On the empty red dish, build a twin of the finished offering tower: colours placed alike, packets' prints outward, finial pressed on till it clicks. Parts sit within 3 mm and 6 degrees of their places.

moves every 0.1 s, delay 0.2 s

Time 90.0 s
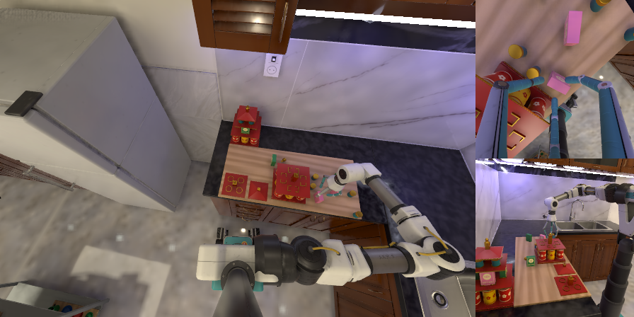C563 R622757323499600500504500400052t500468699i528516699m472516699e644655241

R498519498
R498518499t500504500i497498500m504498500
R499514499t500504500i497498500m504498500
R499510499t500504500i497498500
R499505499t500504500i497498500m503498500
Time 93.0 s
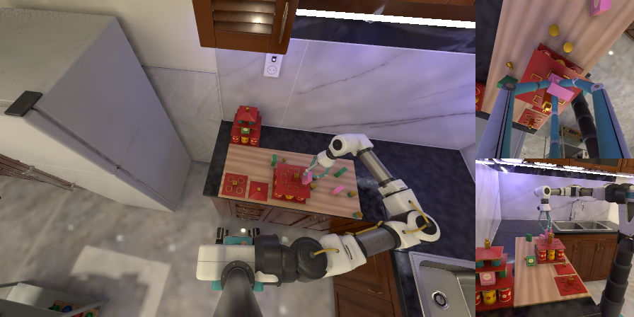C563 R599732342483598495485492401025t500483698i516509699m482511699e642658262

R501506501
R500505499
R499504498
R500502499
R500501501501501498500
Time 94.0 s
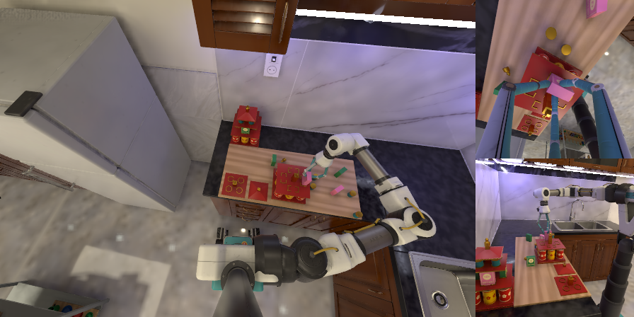C563 R599736342489599493482491402024t500483698i515510699m482511699e641659265

hold
R498501498500500498500
hold
hold
hold
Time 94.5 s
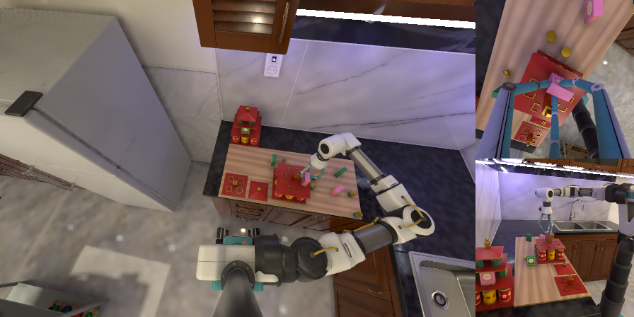C563 R598736342499600496481496402024t500483698i515509698m482511699e641659267

R499500498t500505499i492496498m510495497
R500499498t500500501i500500501m500500501
Rt500499500i501501500m499501500
Rt500499500i501501500m499501500
R499497498t500498499i501501499m499501499
R499493499t500497500i502501500m499501500
R498483499t500494500i505503500m496503500
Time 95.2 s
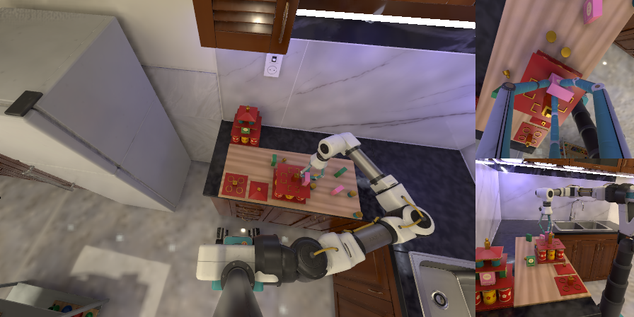C563 R598736342499600496481496402029t500481699i517510699m480512700e641659267

R500474499t500494501i505503501m496502500
R504471498500501500500
R512474496500503500500i502501500m500499500
R528482494500507500500t500499500i501500500
R543489491501512499500t500499500i501500500
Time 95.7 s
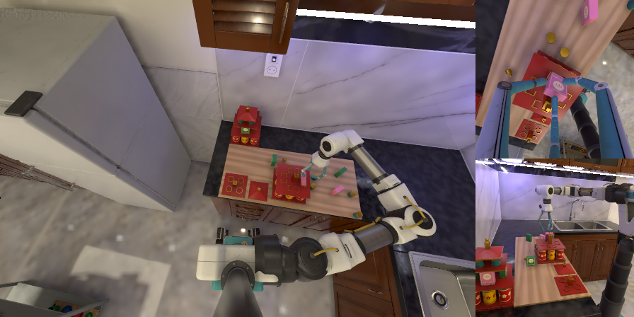C563 R598730342499600496481496402041t500474699i522513699m475514699e641658266

R557497489501518499500
R563503487501522499500
R566508487501525499500
R566513487501526498500
R565519487501527498500
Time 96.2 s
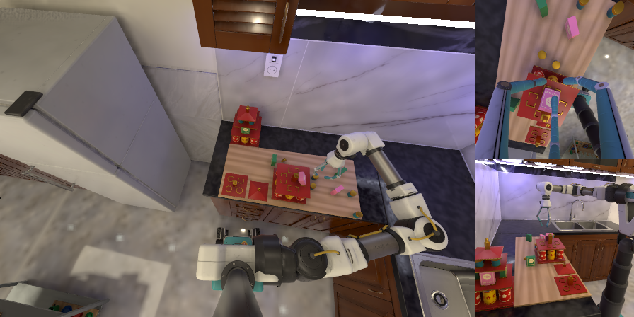C563 R615726339499600497464497407041t500473699i523513699m476513699e643656256

R562524487502528498500
R558532488502528498500
R553539489502526498500
R544547491502523499500
R533551493501520499500
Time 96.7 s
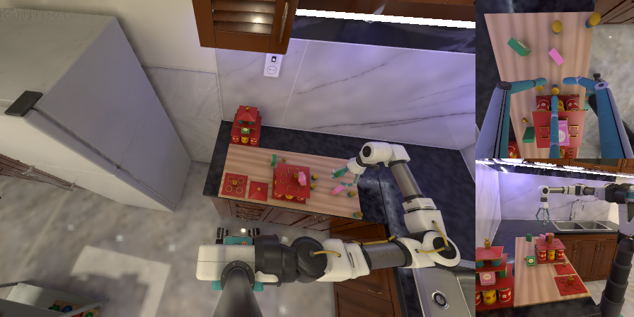C563 R641735334499600499432498427041t500473699i523513699m476513699e644655246

R520546495501515499500
R510536497501509499500
R503521498
R500509499501502499500
hold
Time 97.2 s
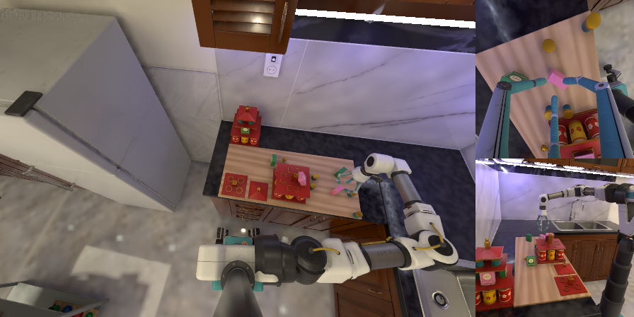C563 R655754332499600500415499447041t500473699i523513699m476513699e643657246

hold
hold
R496487499t500497500i503502500m498502500
R491475499500501499500t500491500i508504500m493505500
R479461501500505496500t500486500i512507500m488507500
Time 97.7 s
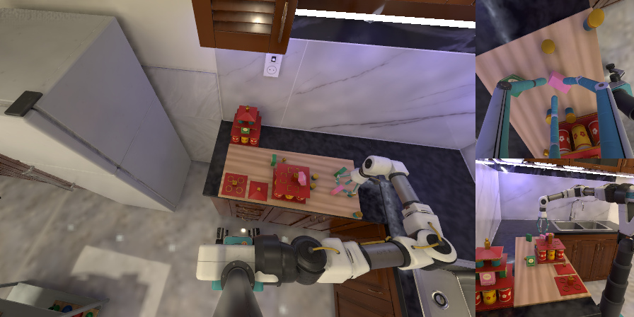C563 R655756332500600500414500449041t500473699i523513699m476513699e644657246

R466453502499510494500t500484500i514508500m486508500
R452452504499514490500t500488500i511507500m489506500
R444454505499517488500i506504500
R438460505499519487500
R435464506500520486500
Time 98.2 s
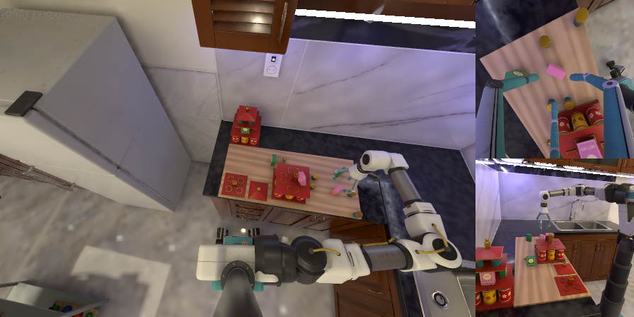C563 R647743333506600500410505456079t500454699i540523699m461523699e644655245

R433468506501521485500
R431471506502521485500e492502551
R430474506503521485500e487500558
R430476506504521485500e481499565
R431480506504519486500e478499566
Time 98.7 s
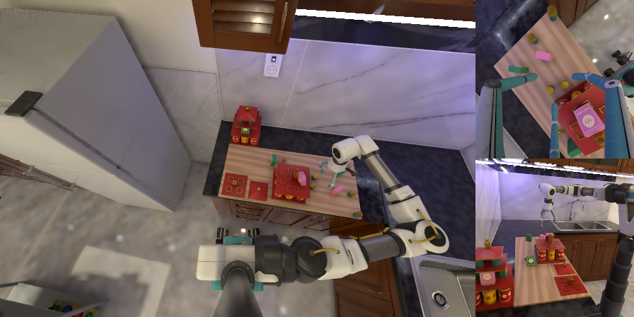C563 R622729335525597497405524482083t500452699i541524699m458524699e642657258

R434484505504517487500e475496564
R446491504503513490500e476492553
R459499502503509493500e479490539
R476509500502506495500e488490523
R488516499e494493511
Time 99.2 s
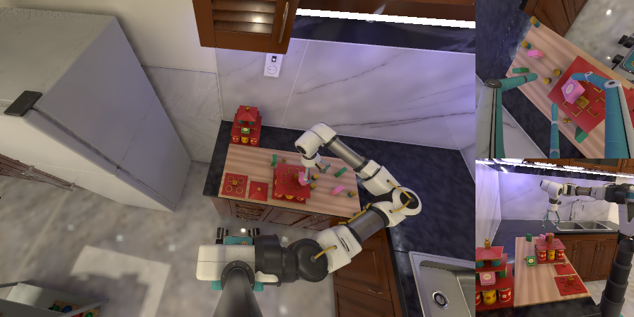C563 R597721338542591494410542508083t500452699i541524699m458524699e634655284

R496514499e498495504
R499508499500501500500
hold
hold
hold
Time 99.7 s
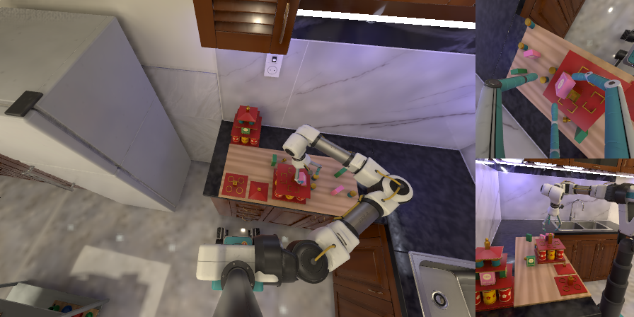C563 R592725338546589493412546514083t500452699i541524699m458524699e630653291

R498502500
R497505502
R498512502
R501517501
R503521499
R504521498
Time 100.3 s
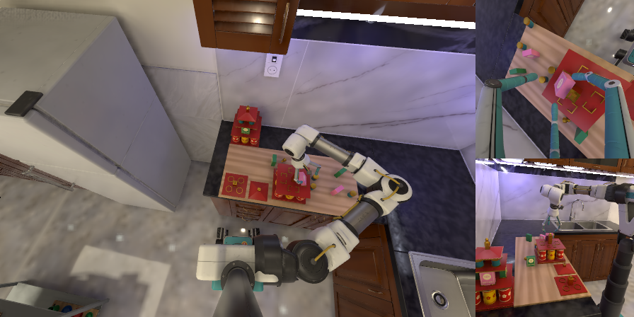C563 R592727339545589492412546514083t500452699i541524699m458524699e629653292

R503518497
R502513498
R501507498
hold
R499500499
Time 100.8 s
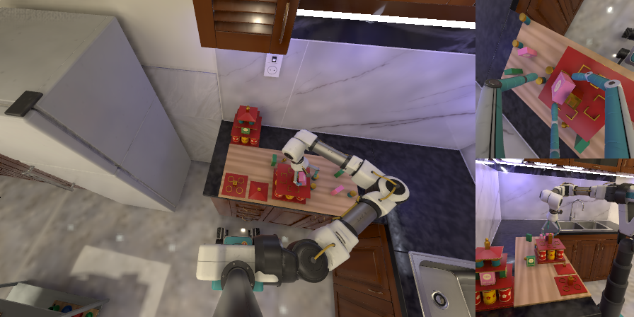C563 R593735338546589492412546514083t500452699i541524699m458524699e630656291

hold
hold
Ri492495500m508496500
Rm508495500
Ri492495500m508495500
Ri493496500m507496500
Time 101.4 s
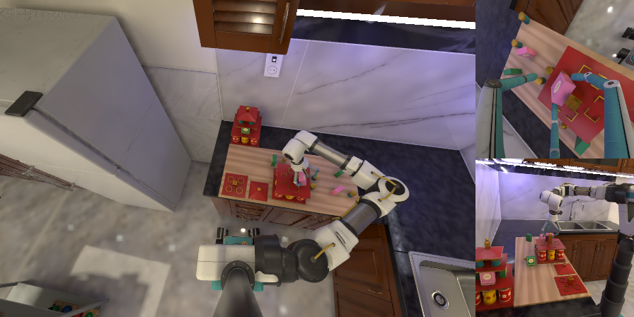C563 R594736338545589492412546514077t500452699i537522699m463522699e630657291

Ri493496500m507496500
Ri492496500m508497500
Ri492498500
hold
Rm507499499
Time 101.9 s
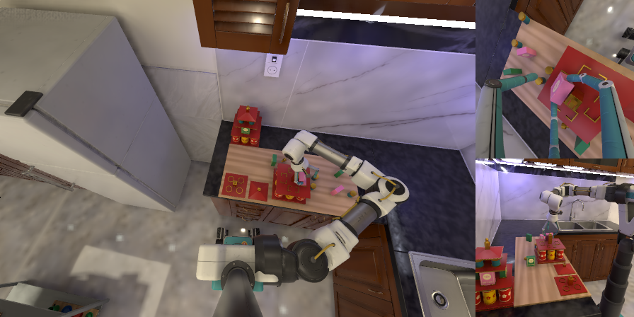C563 R594736338545589492412546514068t500452699i533517700m468517700e630657291

hold
hold
R501498499501500504500
R503498498502501508500
R507497497502501514500
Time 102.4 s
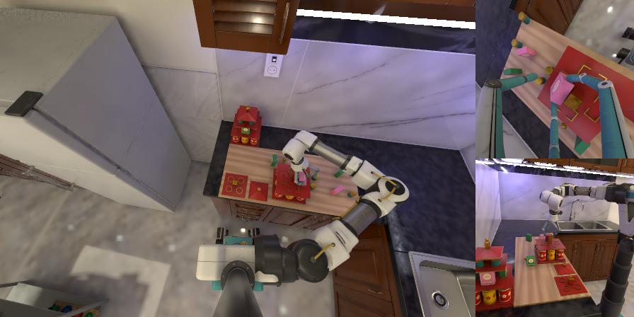C563 R594736338545589492412546514068t500452699i533517701m468517700e630657291

R510497496503500517500
R511498497503500517500
R510499497503500515500
R509499498503500515500
R510500498503500516500
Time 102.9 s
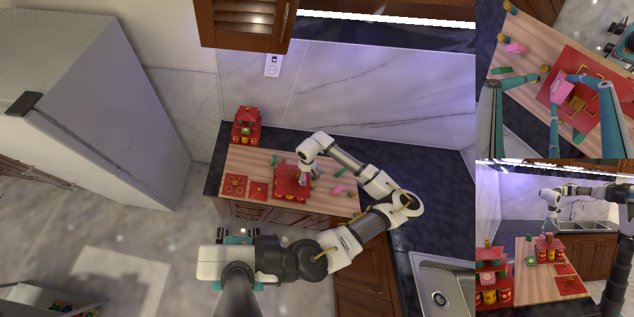C563 R596737338527596495405528515068t500452699i533517701m468517700e636656279

R512501498503500517500
R512502497503500516500
R510502497503500514500
R508502498502500511500
R505502498
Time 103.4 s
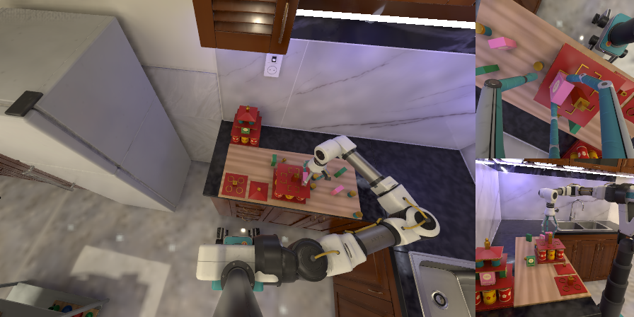C563 R599738338505600499401506516068t500452699i532517701m468517700e641656265

hold
R500502499500500501500
hold
hold
hold
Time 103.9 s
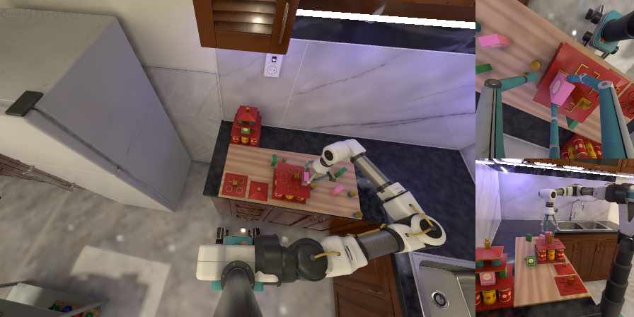C563 R600738338497600500401497516068t500452699i532517701m468517700e643656259

R499499499
R498498499
R497497499
R496498499
hold
hold
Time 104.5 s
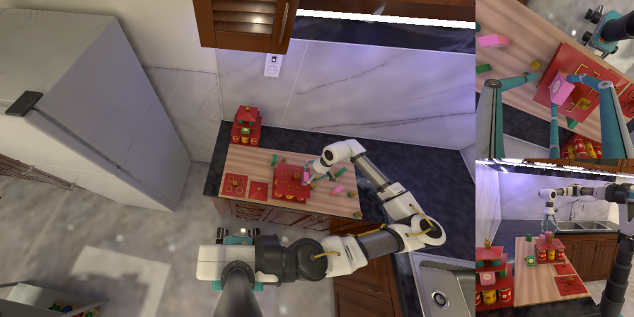C563 R600738338497600500401497516068t500452699i532517701m468517700e643656259

hold
hold
R502495499499500509500
R507492500498500517500
R513492500498500524500
R515494501498500524500
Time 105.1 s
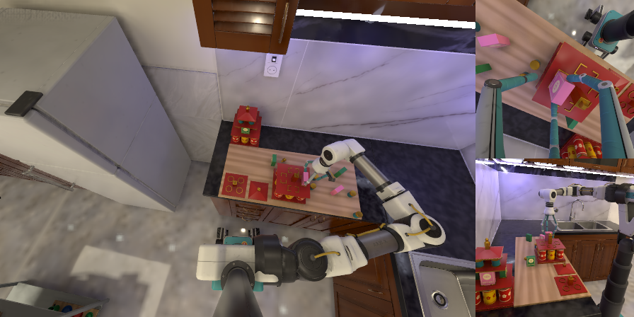C563 R599738338496600500401496516068t500452699i532517701m468517700e643656259

R511496501499500518500
hold
hold
hold
hold
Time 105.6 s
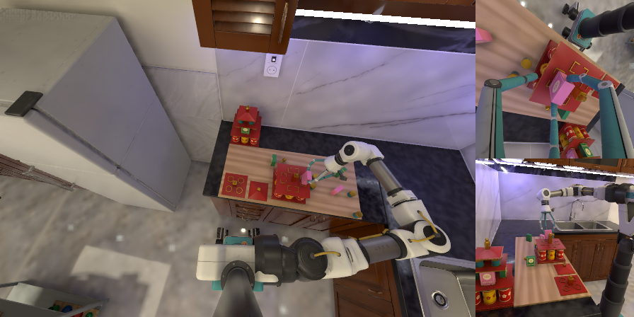C563 R602736338468595497406469517068t500452699i532517701m468517700e643657253

hold
R499500498500500498500
R499502498500500497500
R499505498
R499507499
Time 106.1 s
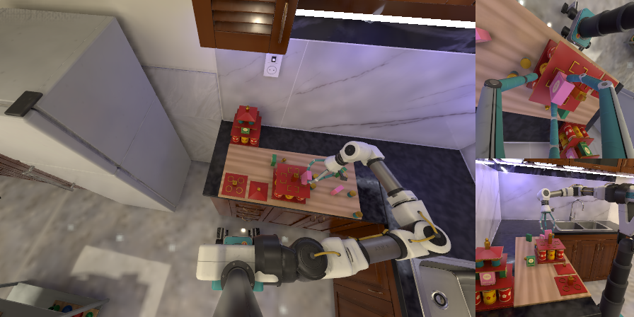C563 R602736338469595497406470517068t500452699i532517701m468517700e643657253

R499506500500500498500
R500503500500500497500
R496500499502500493500
R492499497503500489500
R488500496504500487500
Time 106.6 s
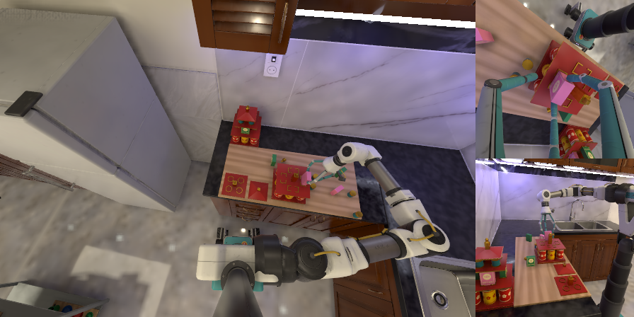C563 R602738338472596497405473516068t500452699i532517701m468517700e643657254

R488501495504500488500
hold
hold
hold
R499499499500500499500
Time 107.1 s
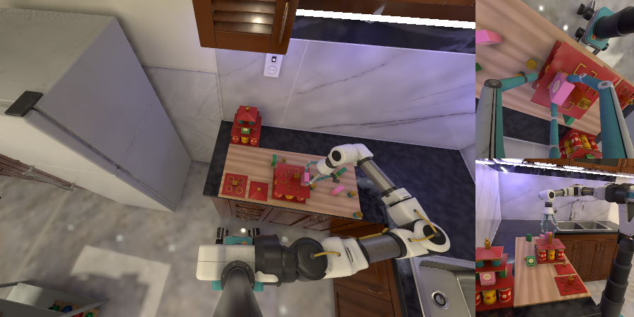C563 R600739338486599502402486516068t500452699i532517701m467517700e643657254

hold
hold
hold
Ri496499500m504499500
R498498499i500500501m500500501
Rt500499500i501501500m499501500
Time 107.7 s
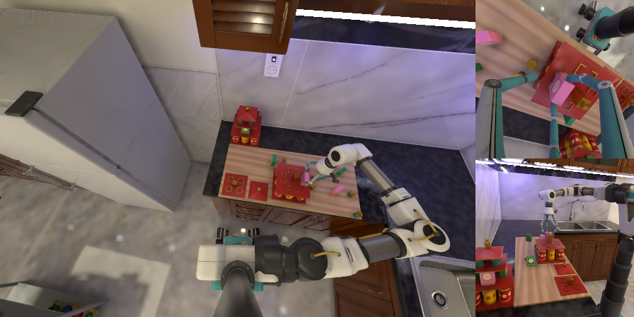C563 R600739338487599502402487516068t500452699i532517701m467517700e643657255

R498497499t500498500i501501500m499501500
R499496499t500497500i502501499m498501499
R499492499t500499500
R499482499t500502500i502502500m498502500
R500473498t500504500i505504499m496504500
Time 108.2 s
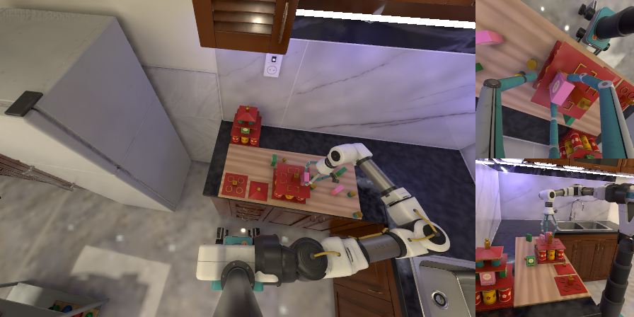C563 R600739338487599502402487516072t500450699i534518701m465517700e643657255

R507470497500501500500t500504500i504504499
R518474495500503499500t500504500
R537486493499506498500
R555498490498509497500
R567513487498512496500
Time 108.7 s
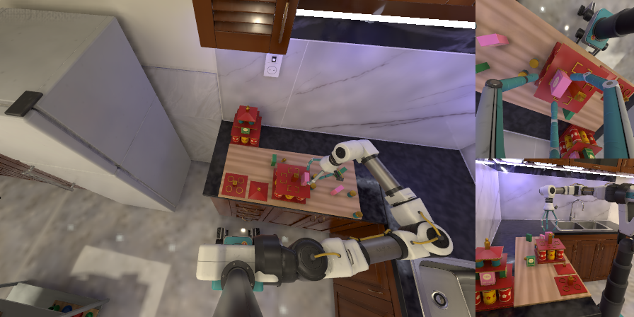C563 R602730337487599502402487517077t500454699i539522700m461521700e644655253

R571525486498515494500i499500500
R569536486498516493500
R565544487498516493500
R559551489499515494500
R552553490499513494500
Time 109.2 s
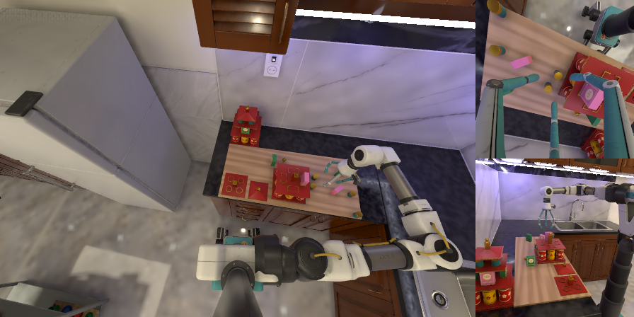C563 R628736333493600501406493533076t500455699i539522700m461522700e644655244

R539548491500509495500
R526537494
R514522496
R506510498501501499500
hold
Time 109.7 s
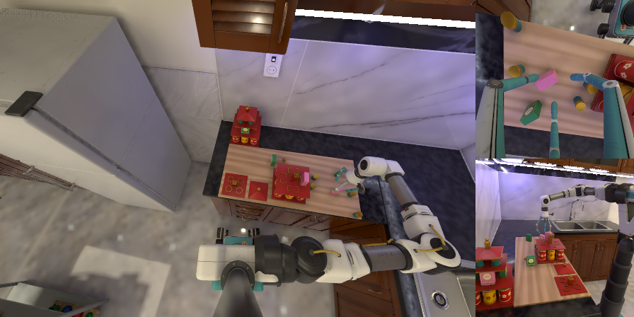C563 R648756329499600499412500548076t500455699i539522700m461522700e644656244

hold
R498498499
hold
hold
hold
hold
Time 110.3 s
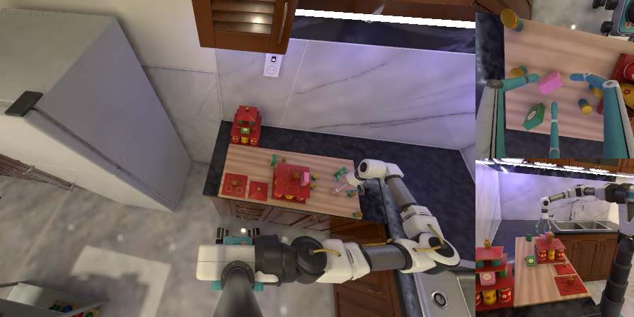C563 R650759329500600500413500549076t500455699i539522700m461522700e644656244

R498498499
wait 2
R499506499t500506500i495497500m506498500
R500513499499500500500t500511500i490494500m511495500
R500519499t500512500i489494500m511494500
R499518499t500502500i498499499m502499499
R499513499t500506499i492496498m508495498
R499507499t500503500i497499500m503498500
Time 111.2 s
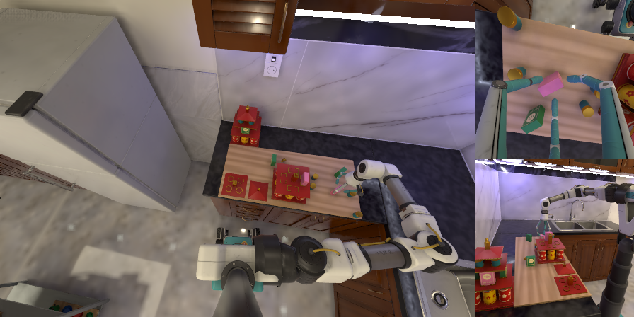C563 R650762329500600500413500549055t500466700i530517700m470517700e644657246

R499503498t500505500i497498500m503498500
Rt500503500i497498500m504498500
Rt500509498i489493497m512493497
Rt500500501i500500501m499500500
Rt500497501m495503501
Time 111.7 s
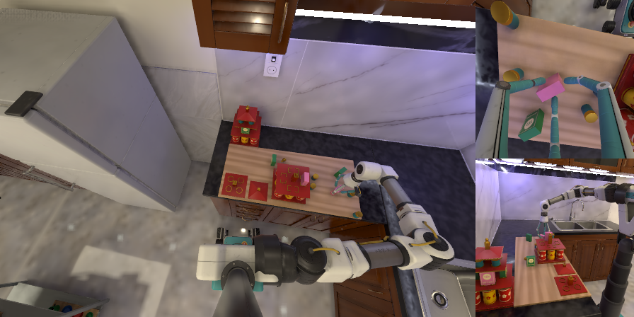C563 R650766329500600499413500549043t500472699i525514699m476514699e644658247

Ri506503502
Ri502501500
Rt500505500i495497500m504498500
R498499499i495497500
R498500499t500505500i495497500m504498500
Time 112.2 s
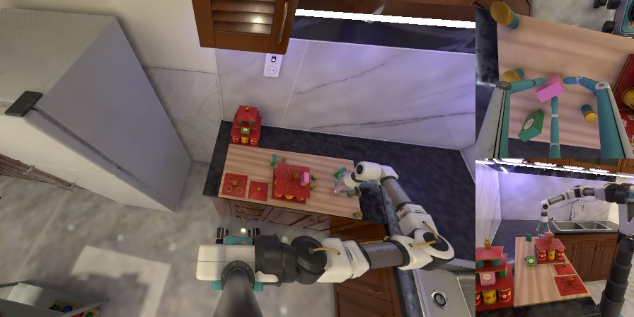C563 R650766329500600499413500549044t500472700i525514700m475514699e644658247

Rt500505500i495497500m504498500
Rt500505500i495497500m504498500
Rt500501500i499500500m504498500
Rt500502499i497498499m501499500
Rt500508498i491494497m507495498
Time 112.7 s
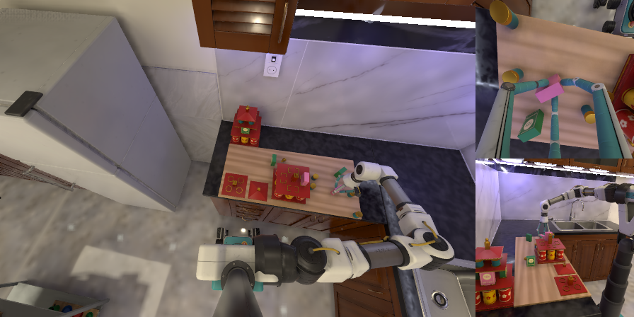C563 R650767329500600499413500549029t500479700i518510700m481511699e644658247

Rt500513496i484491494m513492495
Rt500511497i487492495m512493496
R499492499m512493496
R499480500t500509497
R494463500500497500500
